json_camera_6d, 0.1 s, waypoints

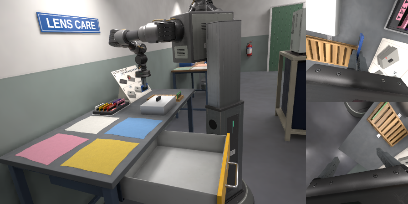R 251 -351 1712, 11 95 28, -85 23 -47, 110. L -68 -129 1598, 11 95 28, -91 -2 41, 5. Base. Camera 1288, -10 -96 -28
{"right": {"position": [0.251, -0.351, 1.712], "rotation": [0.516, 0.186, -0.836, -0.850, 0.232, -0.473], "gripper": 0.110}, "left": {"position": [-0.068, -0.129, 1.598], "rotation": [-0.392, 0.297, -0.871, -0.914, -0.016, 0.406], "gripper": 0.005}, "base": [0.000, 0.000, 0.000]}

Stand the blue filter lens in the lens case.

{"right": {"position": [0.251, -0.350, 1.712], "rotation": [0.523, 0.185, -0.832, -0.846, 0.229, -0.482], "gripper": 0.110}, "left": {"position": [-0.107, -0.116, 1.566], "rotation": [-0.384, 0.301, -0.873, -0.917, -0.012, 0.400], "gripper": 0.000}, "base": [0.000, 0.000, 0.000]}
